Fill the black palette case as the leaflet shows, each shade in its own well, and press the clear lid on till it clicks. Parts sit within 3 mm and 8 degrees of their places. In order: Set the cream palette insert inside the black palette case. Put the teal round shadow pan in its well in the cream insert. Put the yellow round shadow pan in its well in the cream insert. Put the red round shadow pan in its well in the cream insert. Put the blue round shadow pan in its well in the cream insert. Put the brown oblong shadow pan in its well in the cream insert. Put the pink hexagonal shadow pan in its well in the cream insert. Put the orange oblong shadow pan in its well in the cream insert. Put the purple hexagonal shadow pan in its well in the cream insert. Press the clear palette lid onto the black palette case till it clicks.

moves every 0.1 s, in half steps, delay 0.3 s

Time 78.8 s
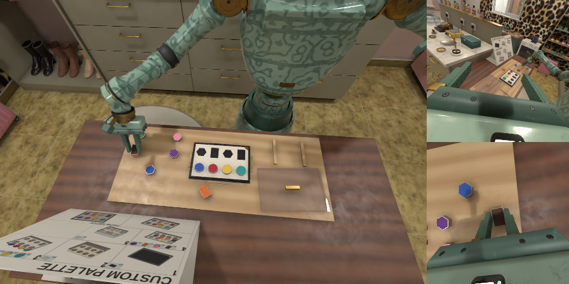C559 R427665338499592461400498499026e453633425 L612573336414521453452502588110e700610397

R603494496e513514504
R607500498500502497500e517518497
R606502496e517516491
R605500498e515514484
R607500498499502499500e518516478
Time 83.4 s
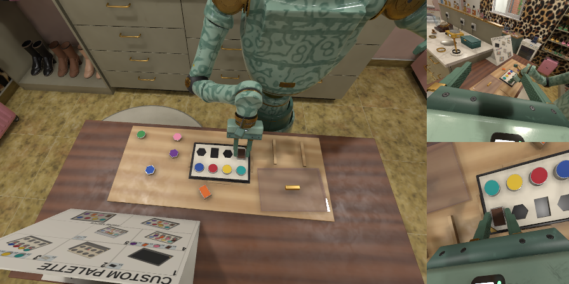C559 R522666334496591460400499507031e481648404 L613573336414521453452502588110e700610397

R407494530503524500500e454492542
R402500531503524500500e447488549
R402500531503524500500e447484552
R402500531501526501500e449482554
R403502532501526501500e455480553
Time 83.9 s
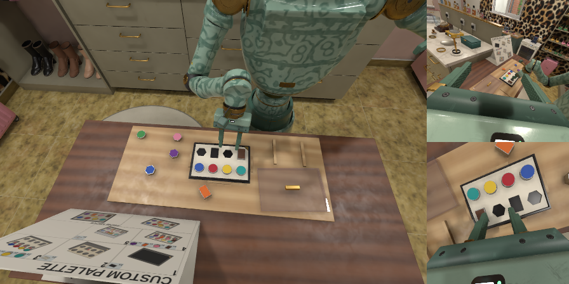C559 R508659338490592462403499523045e478648408 L612573336414521453452502588110e700610397

R403502532503524500500e460478553
R403500532503524500500e467478552
R407500530501522501500e476482549
R421502524501516501500e484486540
R441502518501510501500e491492530
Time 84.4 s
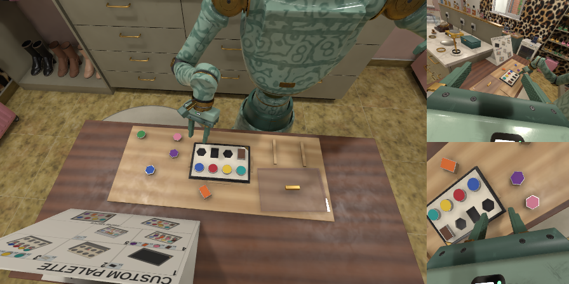C559 R481659347482593467411499545045e465643424 L613573336414521453452502588110e700610397

R469502509e496496516
R492500503
hold
hold
hold
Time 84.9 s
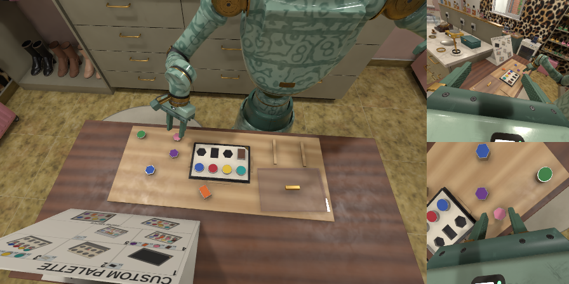C559 R463660353478593471417499556045e461640433 L612573336414521453452502588110e700610397

R500514500
R499530499500502500500
R497534500
R500530500
R500520500
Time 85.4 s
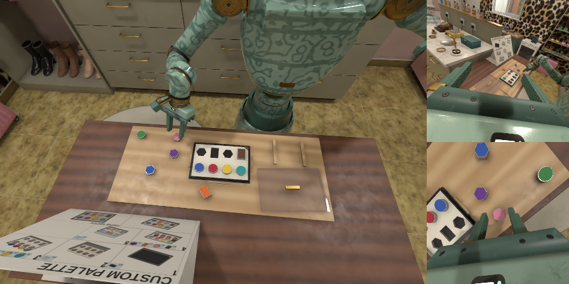C559 R462662353478593471417498556045e462640434 L613573336414521453452502588110e700610397

R500512500
hold
hold
hold
R500500500500500500460
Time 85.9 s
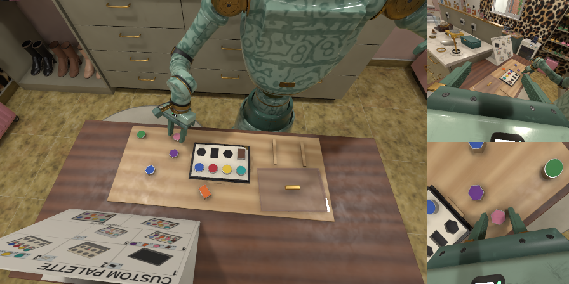C559 R462668353478593471418498557045e465642436 L613573336414521453452502588110e700610397

R500500500500500500460
R500500500500500500470
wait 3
R500474503e497498492
R506450500e487492479
R538454486e486494456
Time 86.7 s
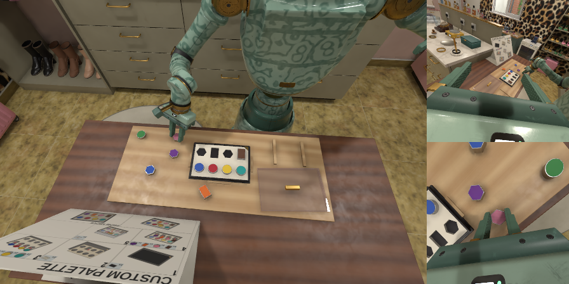C559 R462668353478593471418498557030e465642436 L613573336414521453452502588110e700610397

R572468474
R590482467e479482427
R598492464e471470417
R600498465500498497500e480468409
R600500465e495470404
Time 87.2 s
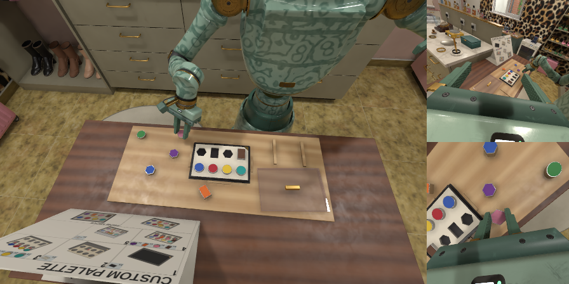C559 R470659350477593471418498557030e462641427 L612573336414521453452502588110e700610397

R600500465e508470399
R594500468e518470403
R576502476e521476426
R552510483e522488454
R528522491
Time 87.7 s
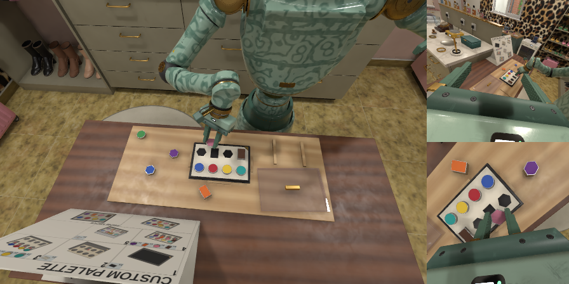C559 R497658340477593470417498556030e459633401 L613573336414521453452502588110e700610397

R511528497
R501520501
R501506501500500500500
hold
hold
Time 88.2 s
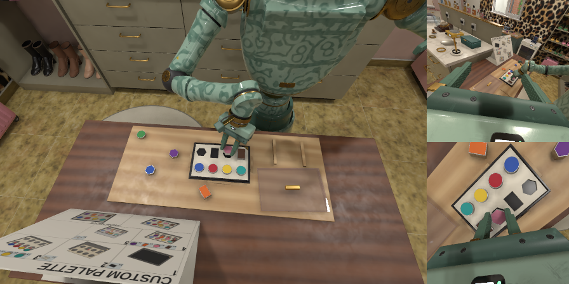C559 R509663335478593470417498556030e464631391 L613573336414521453452502588110e700610397

hold
R499502499
R498504496500502500500
R500504497
R500504500
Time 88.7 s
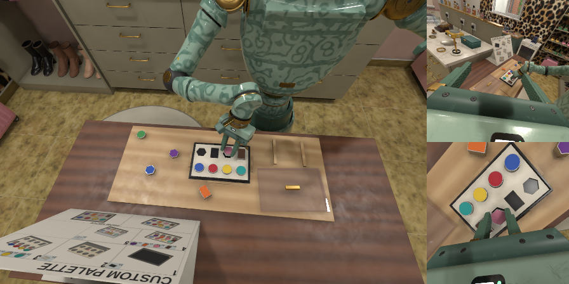C559 R510664335478593470417498556030e464632391 L613573336414521453452502588110e700610397

R499506501
R499508501
R500508500
R500508500
hold
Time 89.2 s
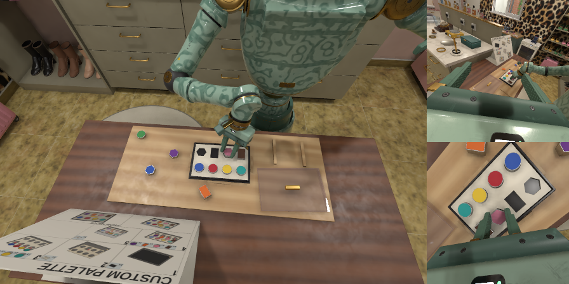C559 R509665335477593470418498557030e465633392 L613573336414521453452502588110e700610397

hold
R500500500500500500510
R500500500500500500505
hold
hold
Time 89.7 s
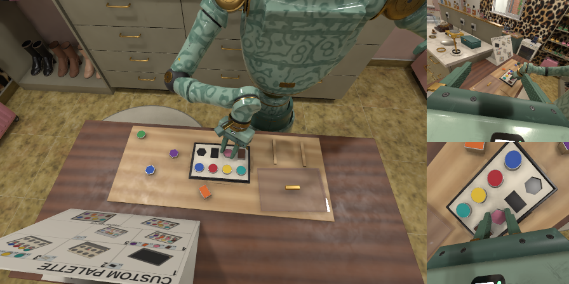C559 R509667335477593470418498557030e465633393 L613573336414521453452502588110e700610397

R500496503
R501482501500494500500
R500468497500486500500
R496466490499476499500
R493472482499468499506
R487484473500466500500
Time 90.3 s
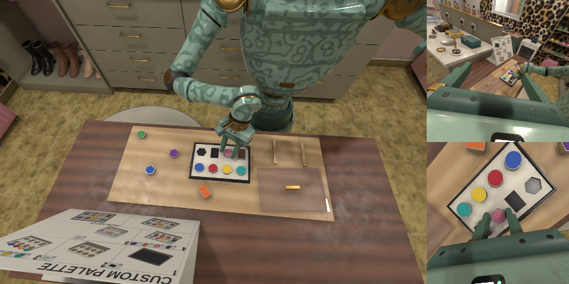C559 R510665335478593470417498555035e465633392 L613573336414521453452502588110e700610397

R482492466499466501500
R481496465497466500500
R481498465496466499500
R482498464497464500500
R482498466499464499500
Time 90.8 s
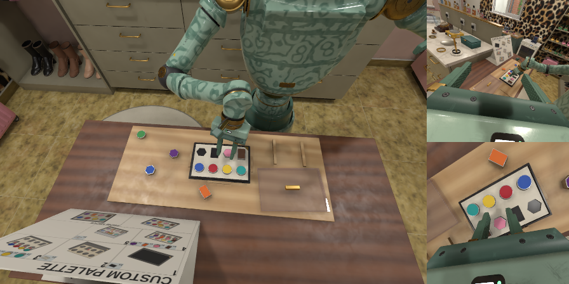C559 R507659329487593465404498529035e460629393 L613573336414521453452502588110e700610397

R482498466499466499500
R482500466497466500500
R481498465497466500500e499498501
R481498465499466499500
R481500468497464500500
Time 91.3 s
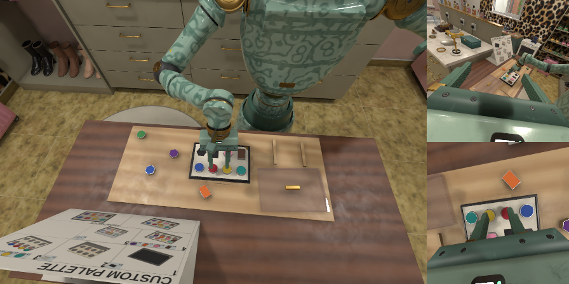C559 R502660319501592462400499496041e457626394 L613573336414521453452502588110e700610397

R481498468497466500500
R479498467497466500500
R482498466497468500500
R481498465499476499500
R479500469500488500500
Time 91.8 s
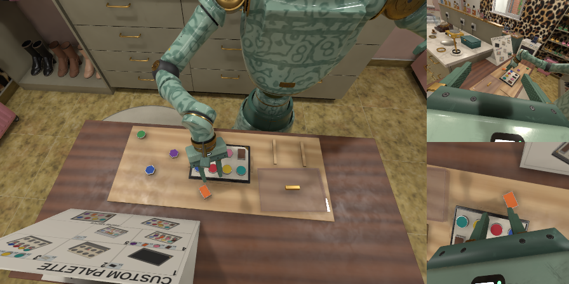C559 R496660309514592463407500464041e457625393 L613573336414521453452502588110e700610397

R487500482499496501500
hold
hold
R501498501
hold
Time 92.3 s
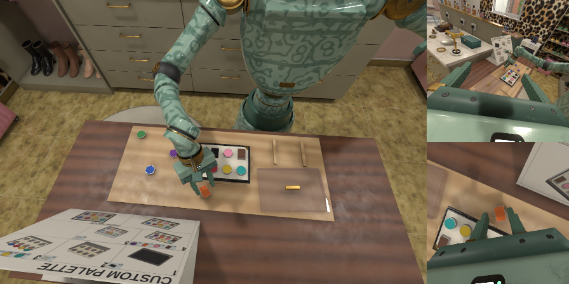C559 R491660301521592466415500447041e459623388 L613573336414521453452502588110e700610397

hold
R500514500
R500530497
R501534499
R500530500
R499520501
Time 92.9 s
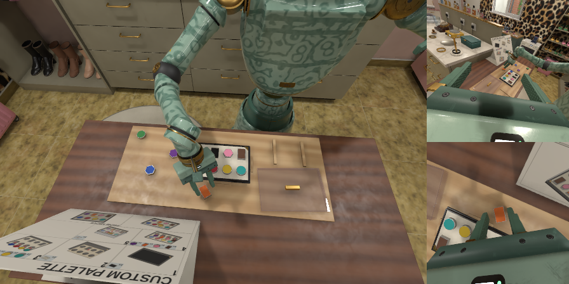C559 R491661301520592466415499447041e459623388 L613573336414521453452502588110e700610397

R499510501
hold
hold
R500500500500500500460
hold
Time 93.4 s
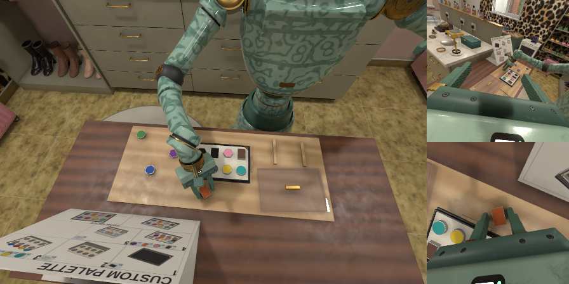C559 R491668301520592466415499447041e460626389 L613573336414521453452502588110e700610397

hold
hold
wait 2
R501478501500506500500
R502456504500514500500
R503454525500524500500
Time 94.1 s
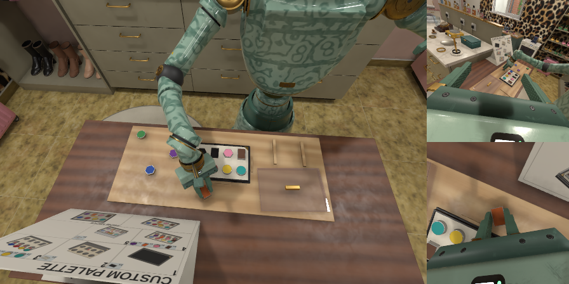C559 R491668301520592466415499447026e461626389 L613573336414521453452502588110e700610397

R508464546500530500500e477496527
R513478562500532500500e478502537
R514492572501534501500
R516500576503534500500
R516502576501534499500
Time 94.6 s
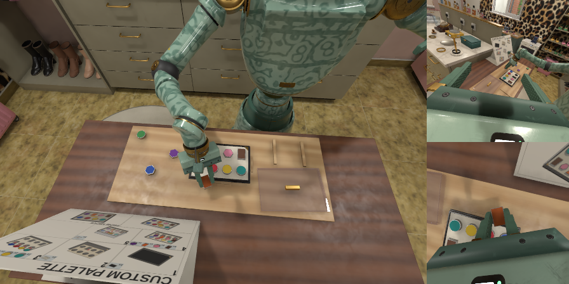C559 R493659307513591462406499465026e457624392 L613573336414521453452502588110e700610397

R514502577501536499500
R513504576503534500500e489504529
R511508561501524501500
R508514544501514501500
R505524524
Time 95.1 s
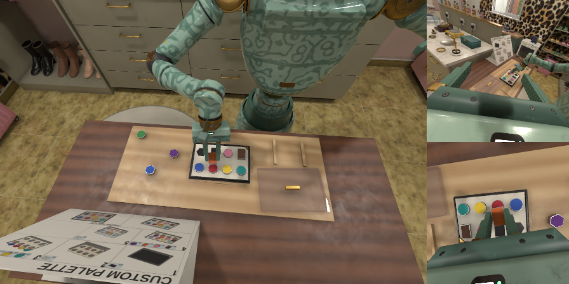C559 R497658328500591459400499498026e451623403 L613573336414521453452502588110e700610397

R502530510500502500500
R500520503
hold
hold
hold
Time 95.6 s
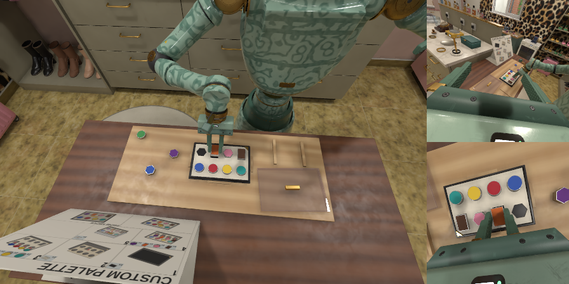C559 R499664336495591460400498507026e450626408 L613573336414521453452502588110e700610397

hold
R499500499
R497502497
hold
R500504500
R500506500
R499508501
R499508501
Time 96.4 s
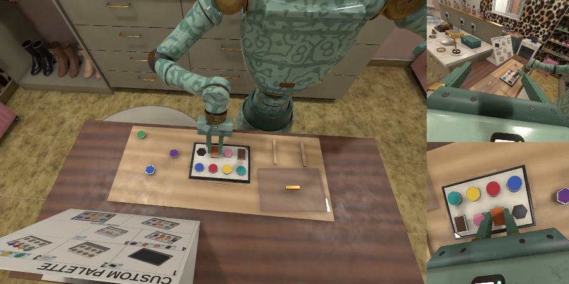C559 R498664335496591459400498507026e450626409 L613573336414521453452502588110e700610397

R500508500
hold
hold
R500500500500500500510
R500500500500500500505
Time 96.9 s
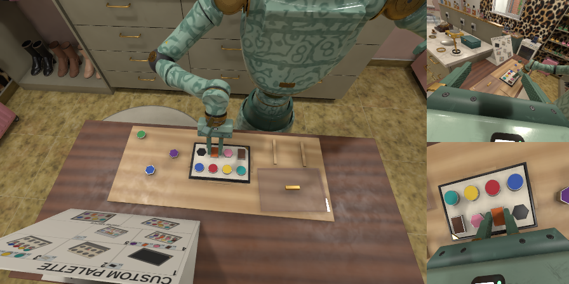C559 R498667336496591460400498507026e451627409 L613573336414521453452502588110e700610397

hold
hold
R499496501
R499478501500502500500
R493460502500504500514
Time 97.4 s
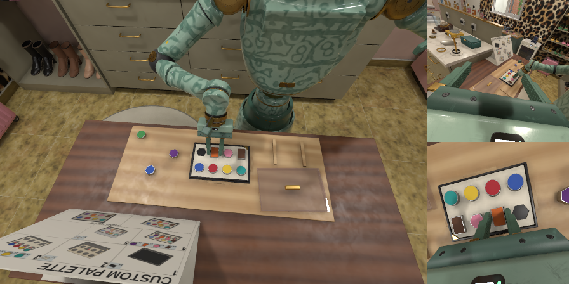C559 R498667335496591460400498507031e451627409 L613573336414521453452502588110e700610397

R462464499503506500500
R429476499503510500500e465460525
R409490499501512499500e464456540
R404496499501512499500
R404498499503512500500
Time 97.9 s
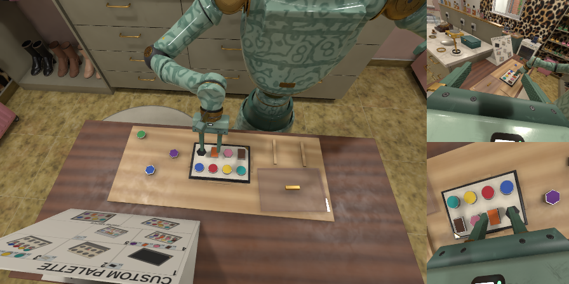C559 R492660335494592461401498511045e448622409 L613573336414521453452502588110e700610397

R409500499501512501500
R426500499
R445498500500504500500
R470498499
R492500500
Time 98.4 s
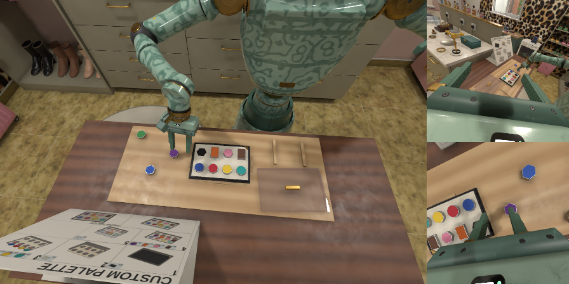C559 R467660335490592463403499522045e438609419 L613573336414521453452502588110e700610397

hold
hold
hold
R499514501
R497530500
R499534501500498500500
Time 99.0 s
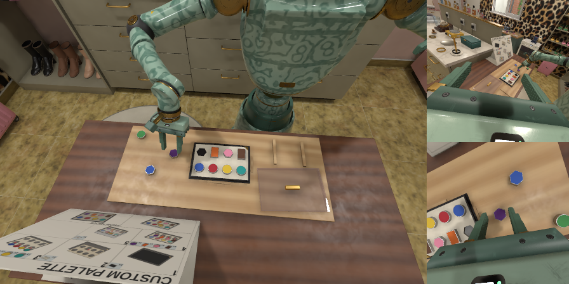C559 R461660335490593463403499524045e437604421 L613573336414521453452502588110e700610397

R499530501
R500520500
R500510500
hold
hold
